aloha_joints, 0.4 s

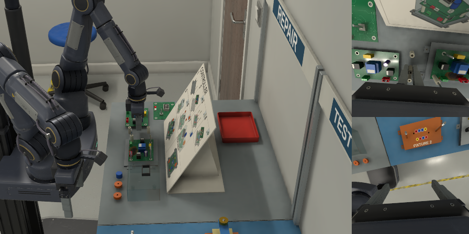R joints 30 -8 -13 96 -17 78 -41, 251 -497 1066, 0 0 -100, 0 -100 0, 110. L joints -48 27 -31 125 -8 38 33, 336 112 884, 0 0 -100, 12 -99 0, 11. Torso joints 482. Base. Camera 596 -1493 2002, -6 83 -55, 100 7 0
[-0.841, 0.478, -0.547, 2.190, -0.146, 0.657, 0.571, 0.10, 0.522, -0.136, -0.224, 1.680, -0.290, 1.357, -0.720, 1.00, 0.482, 0.000, 0.000, 0.000]

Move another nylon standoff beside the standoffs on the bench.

[-0.828, 0.524, -0.554, 2.207, -0.114, 0.587, 0.530, 0.00, 0.522, -0.136, -0.224, 1.679, -0.290, 1.358, -0.720, 1.00, 0.481, 0.000, 0.000, 0.000]
